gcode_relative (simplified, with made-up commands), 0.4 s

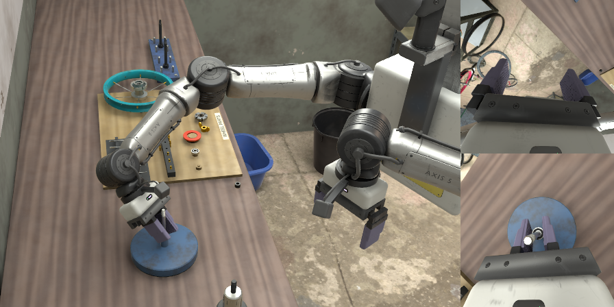R 630 -222 916, -25 64 -73, 93 36 0, 20. L 500 136 1140, 0 0 -100, 0 -100 0, 94. Base. Camera 1157 561 1830, -54 -60 -60, -77 64 5

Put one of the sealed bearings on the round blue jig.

T1 G91 G1 X0.0 Y0.0 Z0.0 A0.0 B0.0 C0.0 S32.4
